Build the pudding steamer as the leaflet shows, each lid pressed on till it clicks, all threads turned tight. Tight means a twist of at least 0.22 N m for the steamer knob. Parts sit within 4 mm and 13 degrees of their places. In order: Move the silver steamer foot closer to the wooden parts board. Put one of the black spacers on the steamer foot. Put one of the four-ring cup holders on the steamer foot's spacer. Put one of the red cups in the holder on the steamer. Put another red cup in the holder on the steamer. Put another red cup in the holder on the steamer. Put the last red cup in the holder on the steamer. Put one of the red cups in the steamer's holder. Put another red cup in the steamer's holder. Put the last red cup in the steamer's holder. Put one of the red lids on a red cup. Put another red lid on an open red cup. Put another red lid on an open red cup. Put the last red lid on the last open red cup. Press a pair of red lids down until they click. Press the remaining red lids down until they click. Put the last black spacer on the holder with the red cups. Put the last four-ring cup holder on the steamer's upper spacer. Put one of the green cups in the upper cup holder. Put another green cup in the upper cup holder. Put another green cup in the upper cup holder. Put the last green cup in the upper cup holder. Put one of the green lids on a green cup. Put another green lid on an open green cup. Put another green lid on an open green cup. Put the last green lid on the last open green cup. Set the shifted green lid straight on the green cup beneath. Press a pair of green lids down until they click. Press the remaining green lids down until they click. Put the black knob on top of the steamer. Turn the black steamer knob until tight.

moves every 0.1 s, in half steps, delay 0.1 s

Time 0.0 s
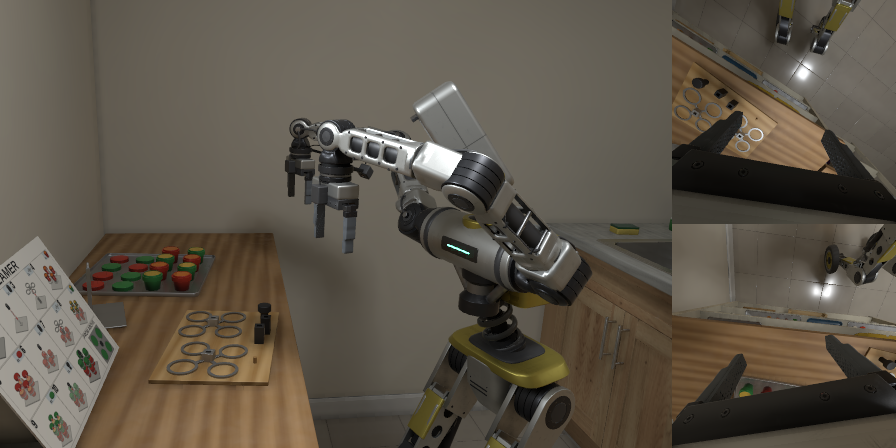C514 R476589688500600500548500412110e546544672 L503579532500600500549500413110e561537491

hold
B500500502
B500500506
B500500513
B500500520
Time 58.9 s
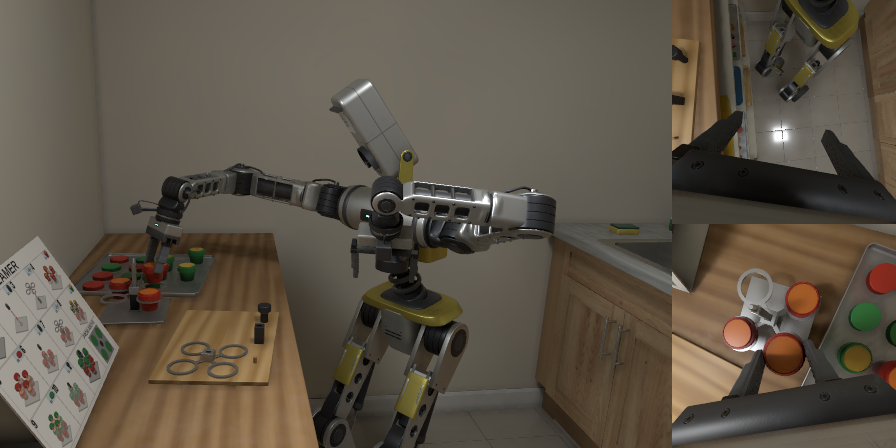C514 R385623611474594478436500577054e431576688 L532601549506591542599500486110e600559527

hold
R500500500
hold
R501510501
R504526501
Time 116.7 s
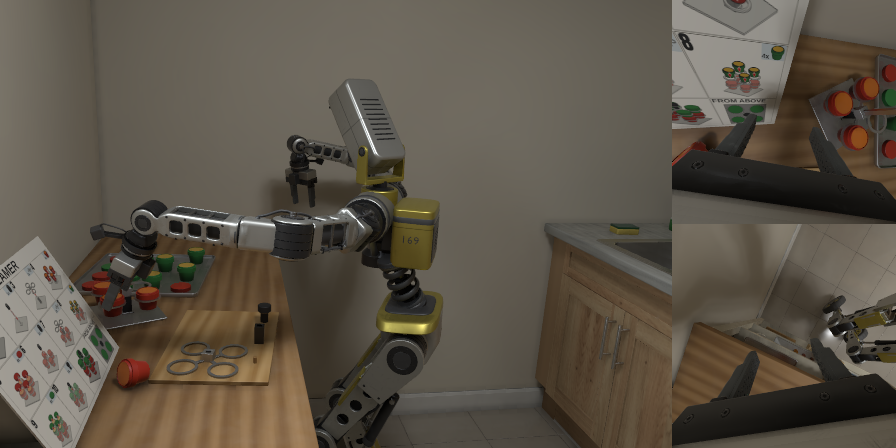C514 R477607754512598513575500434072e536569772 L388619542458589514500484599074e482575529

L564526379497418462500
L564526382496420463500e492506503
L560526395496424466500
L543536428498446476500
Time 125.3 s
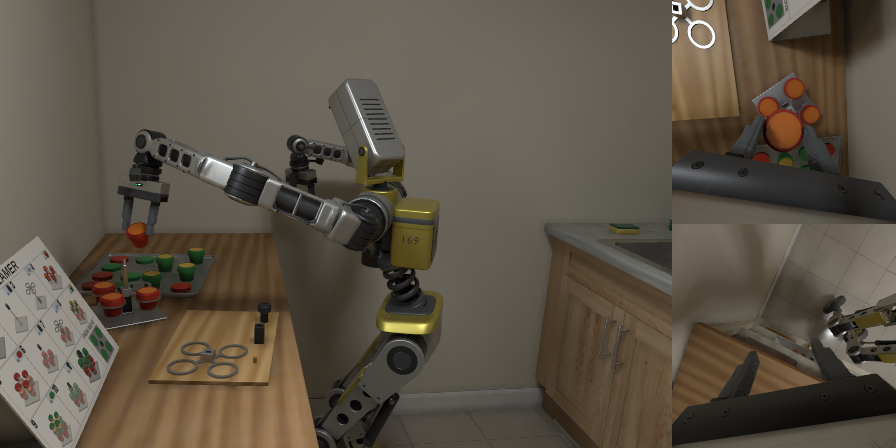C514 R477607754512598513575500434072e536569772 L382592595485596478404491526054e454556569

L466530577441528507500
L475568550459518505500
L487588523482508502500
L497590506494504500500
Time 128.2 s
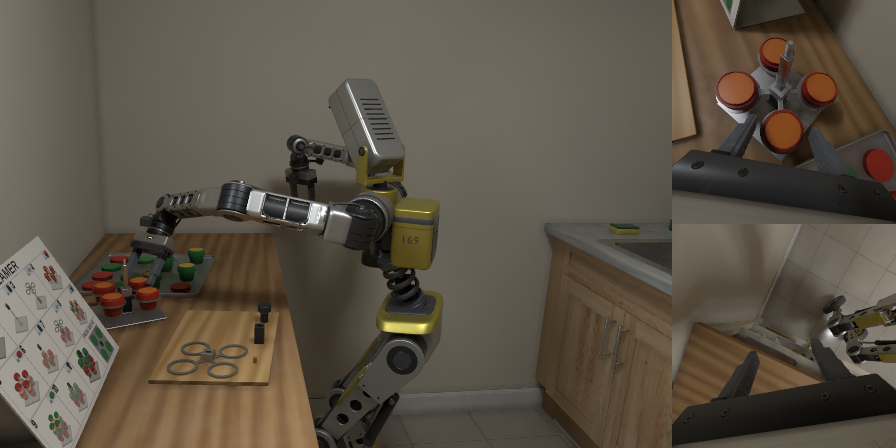C514 R477607754512598513575500434072e536569773 L376632609473581447411500545072e444572593

L503460500
L511438500
L521422498
L532420495
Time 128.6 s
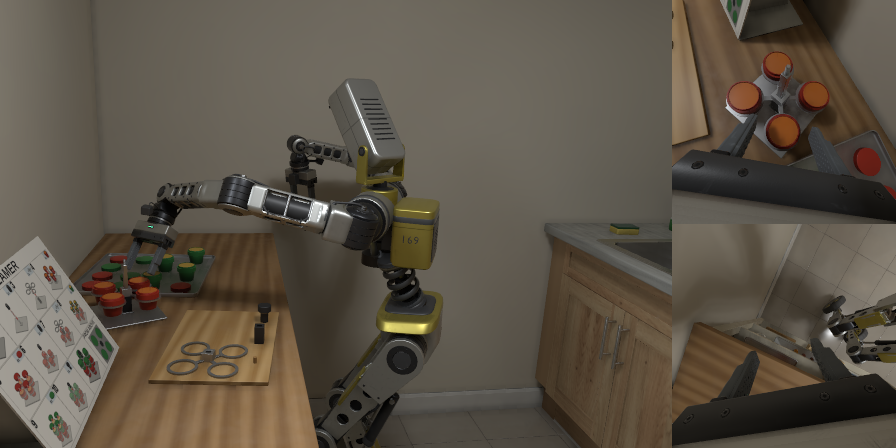C514 R477607754512598513575500434072e536569773 L378623609473581448411500545072e445568591

L539428493
L535446495
L525462496
L513482498
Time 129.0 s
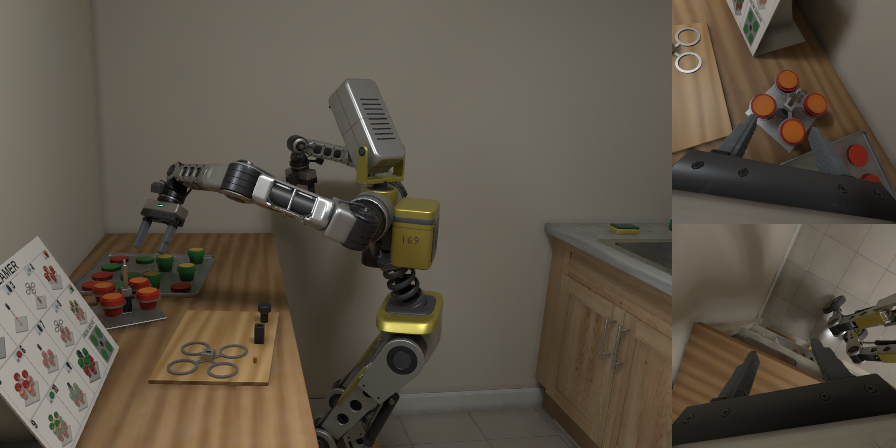C514 R477607754512598513575500434072e536569773 L385609608473581448411500545072e449559585

L504494498
hold
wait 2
B500500504
B500500510
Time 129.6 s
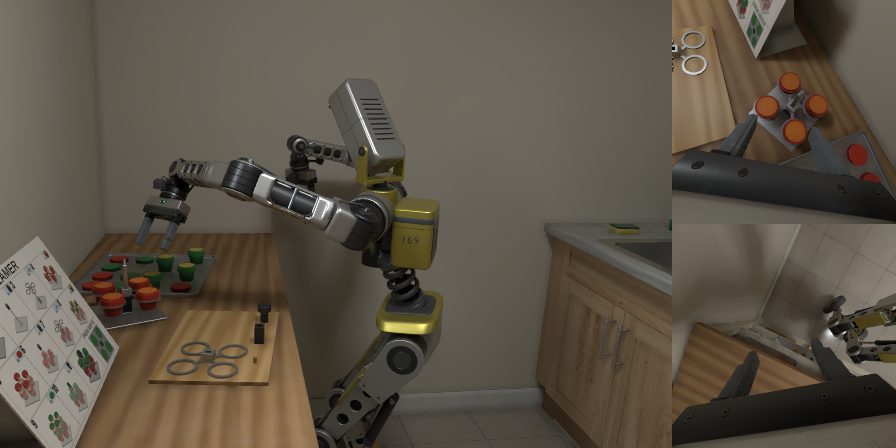C514 R477607754512598513575500434072e536569773 L386607608474581447411500545072e449557584

B500500518
B500500525
R499500499 B500500533
L500500497 B500500539
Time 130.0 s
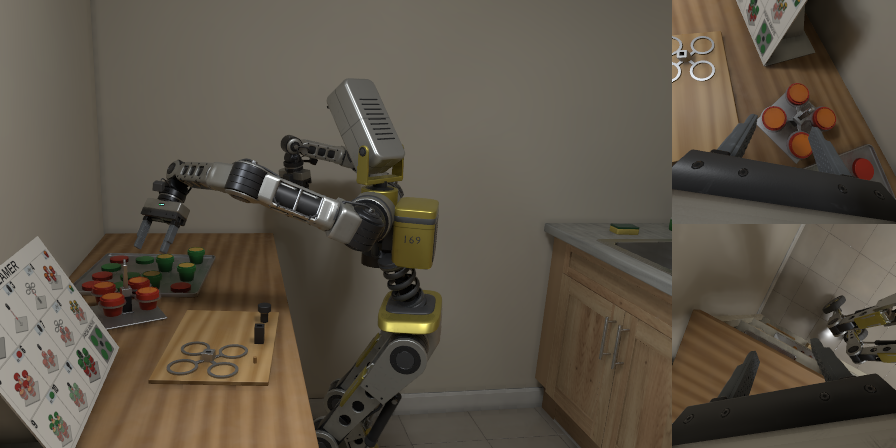C514 R470607750511598513579500439072e530569772 L389607599477581446408500540072e452557579

B500500546
B500500552
R499500499 L500500500500498500500 B500500558
B500500563
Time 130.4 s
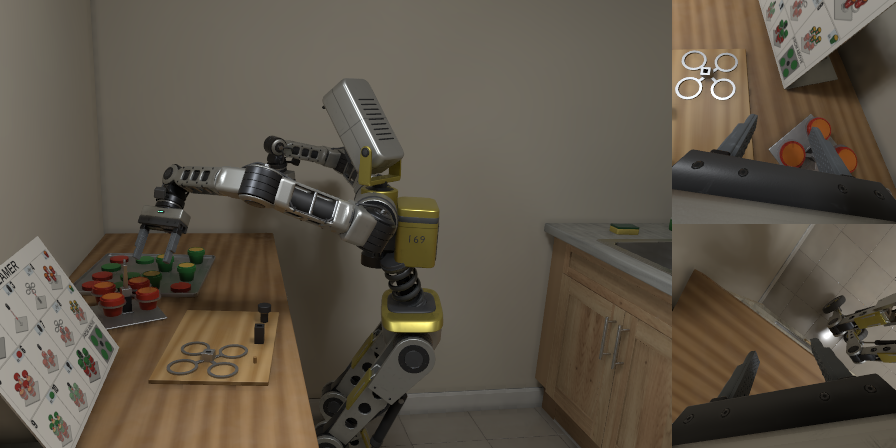C514 R456607738509598515587499450072e513569769 L397607577485581443404500526072e462557567

L501500499 B500500568
B500500573
B500500577
B500500579
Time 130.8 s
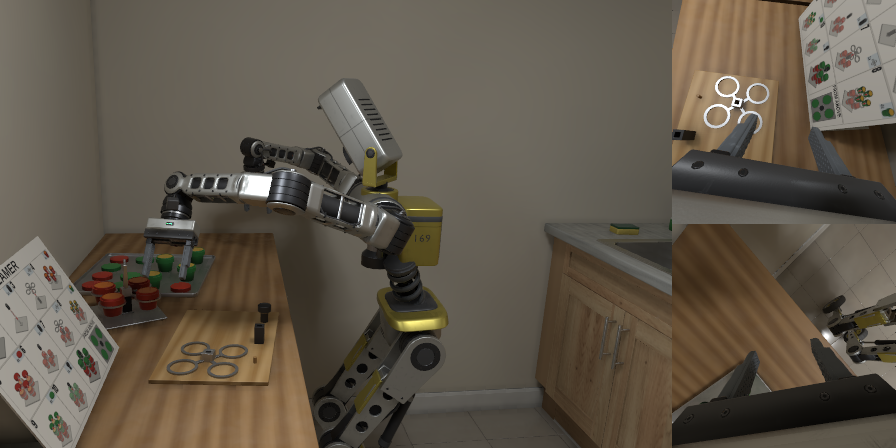C514 R438607718506598516595499469072e488569760 L414607547497581441400500505072e479557552

B500500581
L500500500 B500500584
B500500586
B500500586
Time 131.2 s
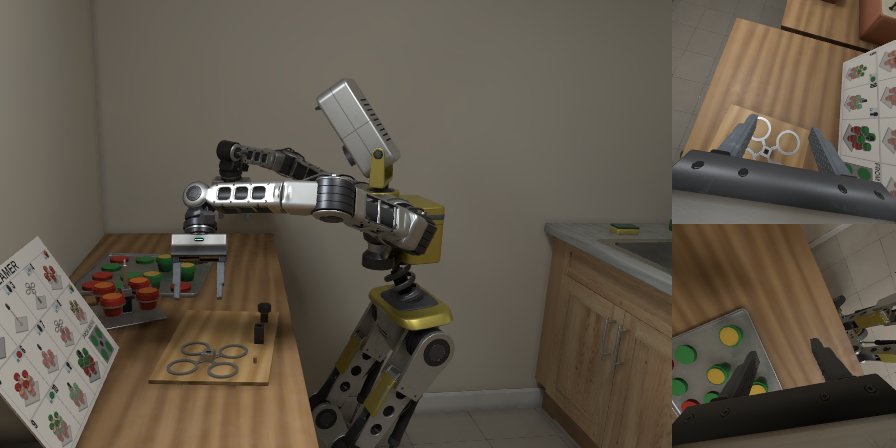C514 R423607690502598517600499493072e462569743 L441607518511581442402500481072e502557539

B500500585
B500500585
B500500583
B500500581
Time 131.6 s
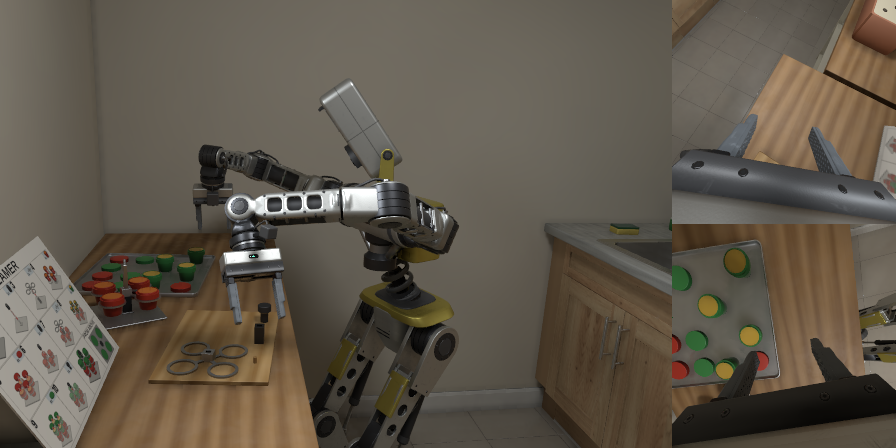C514 R415607658497598517598499519072e440569719 L476607496526581447410500457072e530557532

B500500579
B500500576
B500500571
B500500567
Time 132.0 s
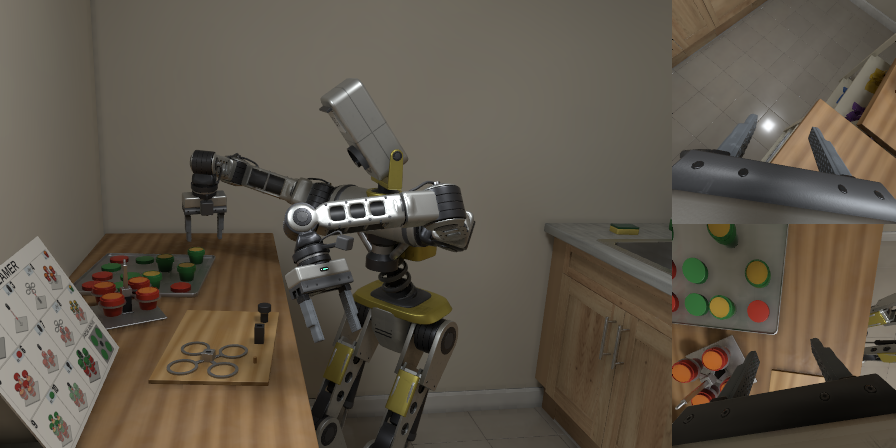C514 R416607628493598516591499541072e425569692 L512607485537581454422500437072e557557532

B500500562
B500500556
L499500501 B500500550
B500500544
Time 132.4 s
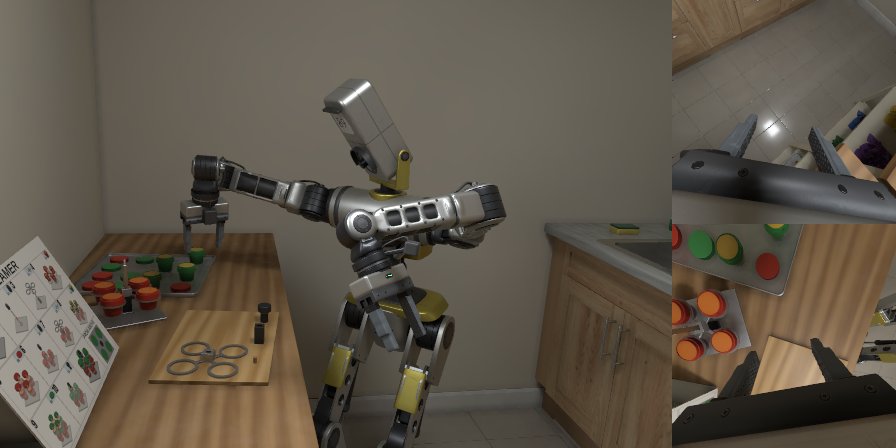C514 R421607605491598515583499556072e418569669 L540607481544581462435500424072e577557536

B500500538
R499500501 L499500499 B500500531
B500500524
L497500500 B500500516
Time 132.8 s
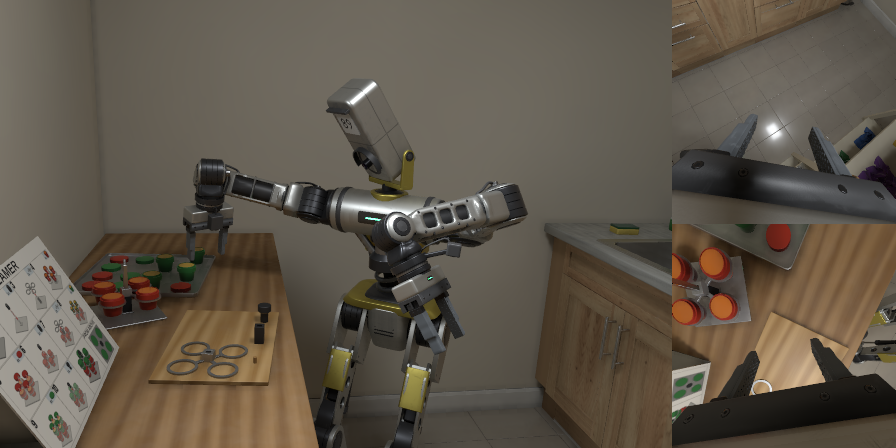C514 R426607591489598513576499566072e416569653 L559607482549581467444500417072e591557541

R500500503 B500500508
hold
hold
hold
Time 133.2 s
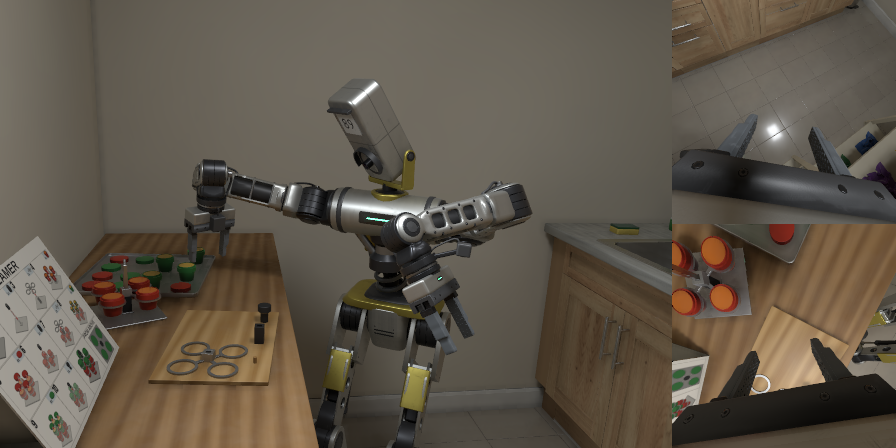C514 R426607590489598513575500567072e416569651 L561607482549581468445500417072e592557542

L500500500
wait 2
R487510523500500500503
R470522549
R453534576500498500500
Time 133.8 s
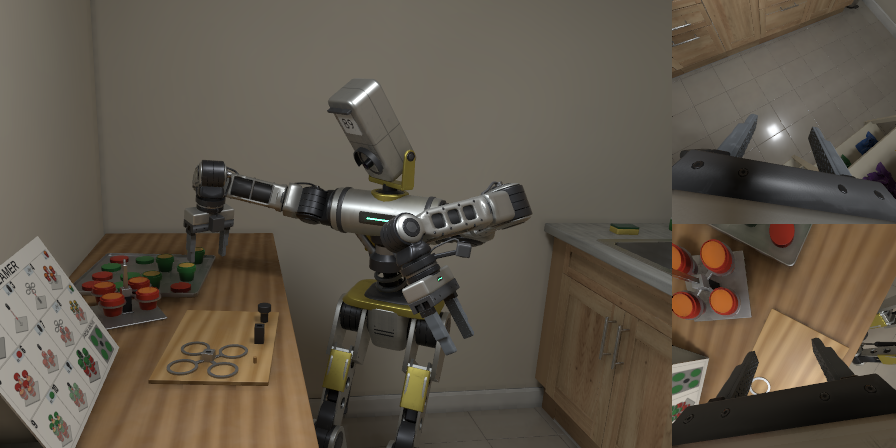C514 R425608593489598513575500567075e415570653 L561607482549581468445500417072e592557542

R443540592
R438544601500498500500
R437544605500498500500
R437544605500498500500
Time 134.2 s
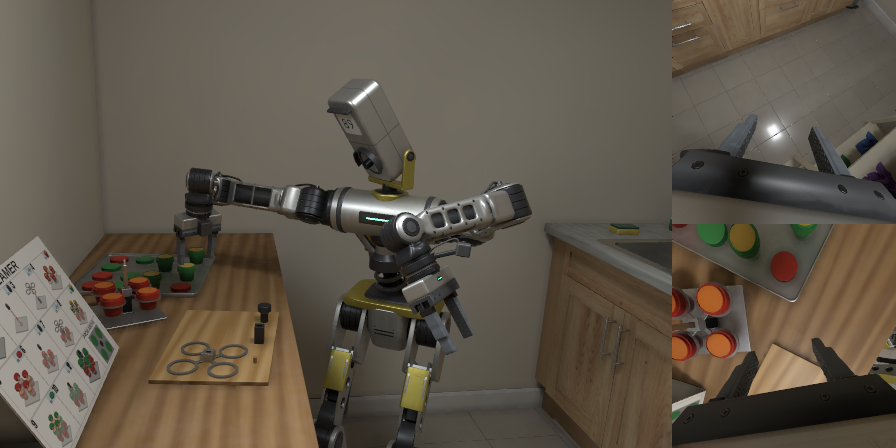C514 R413617613489599513574500568075e416581673 L561607482549581468445500417072e592557542

R437546602500498500500
R438546601e546536582
R443546595501498501500e549510579
R460546566e536492553
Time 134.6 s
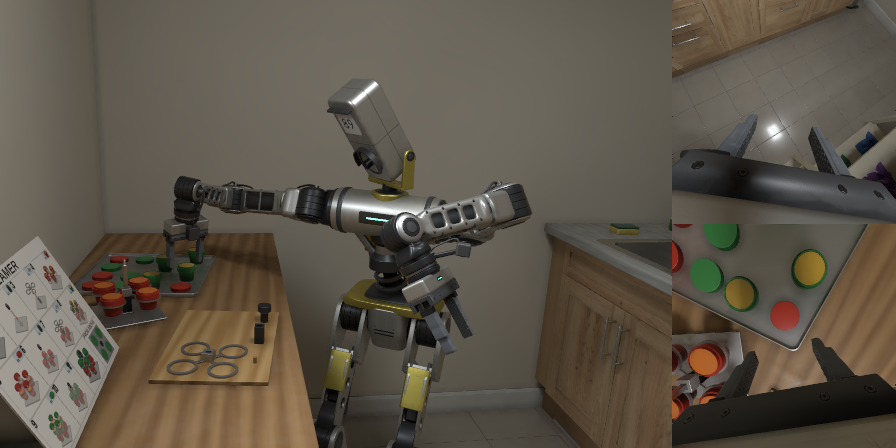C514 R399627635489599512573500569075e425592692 L561607482549581468445500417072e592557542

R478546535e522486532
R492532509e509490514
R499514501
hold
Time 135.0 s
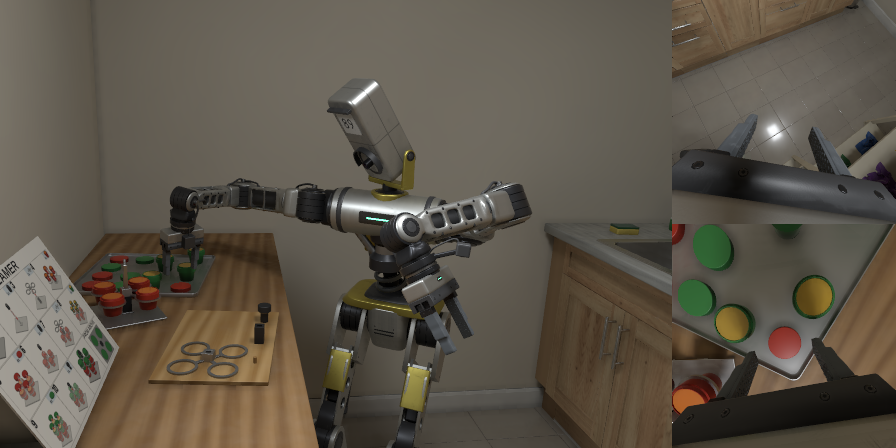C514 R395635642488598513572500569075e431590700 L561607482549581468445500417072e592557542

hold
R500500500
hold
R500504500
R500516500
R500530500
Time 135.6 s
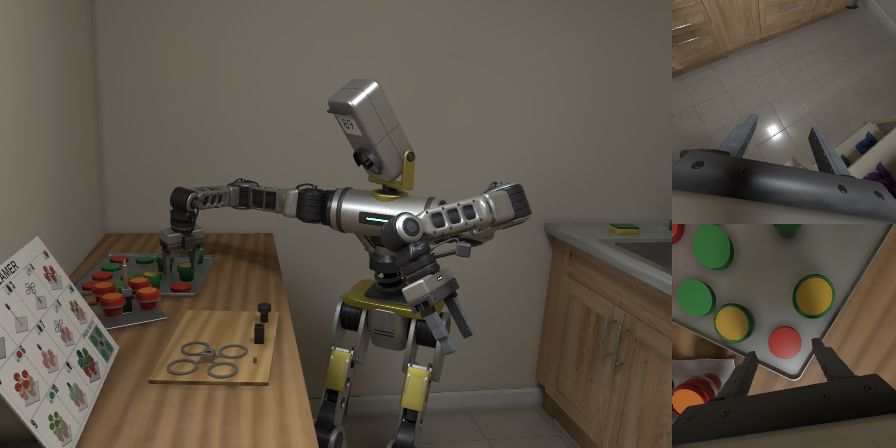C514 R395635642488598513572500569075e431590700 L561607482549581468445500417072e592557542

R500542500
R500548500
R500544500
R500534500
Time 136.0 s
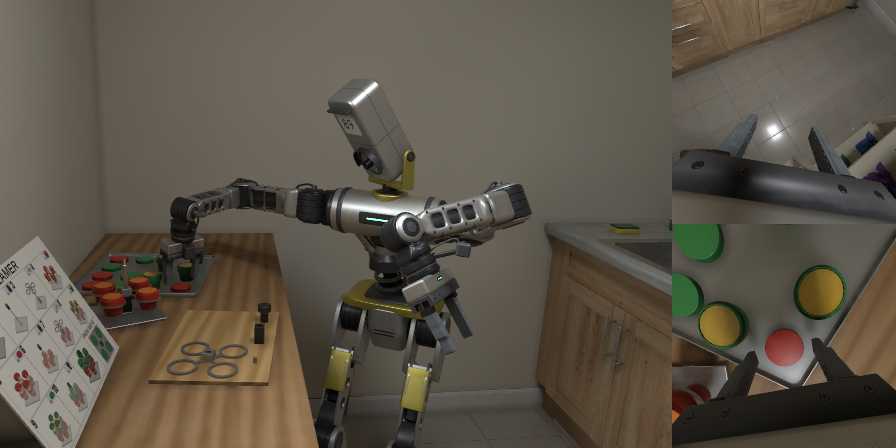C514 R395643642488598513572499569075e431589701 L561607482549581468445500417072e592557542

R500518500
R500506500
R500502500
hold
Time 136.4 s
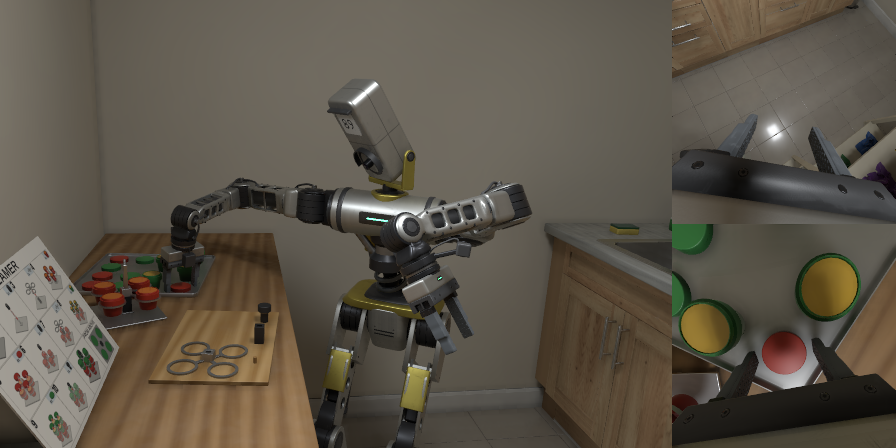C514 R395648642488598513572500569075e431589701 L561607482549581468445500417072e592557542

R500502500500500500480
hold
hold
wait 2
Re499494499
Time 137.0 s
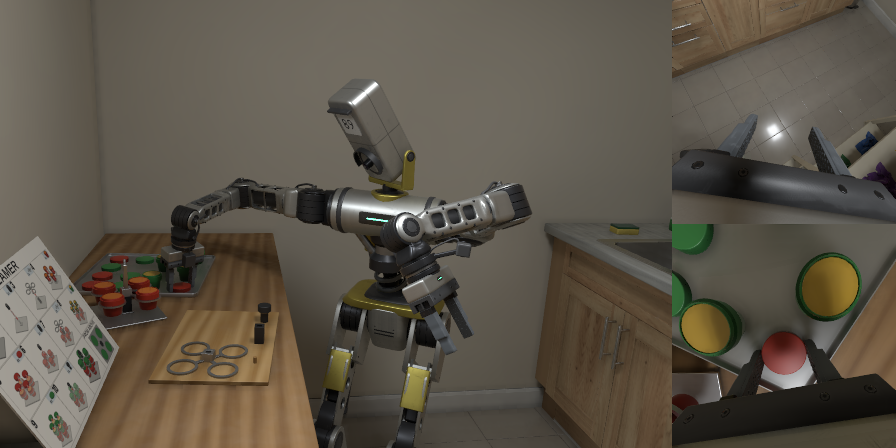C514 R395648642488598512572500569057e431589701 L561607482549581468445500417072e592557542

Re496476499
Re497468497 Le499500499
Re498468496
Re498466496
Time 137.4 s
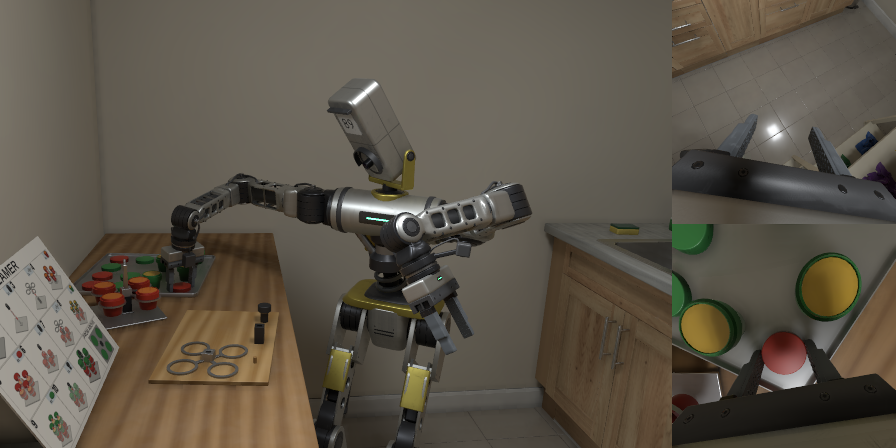C514 R395648642488598512572500569057e431585701 L561607482549581468445500417072e592557542

Re498466496
Re497468492
Re498466493
Re498470493
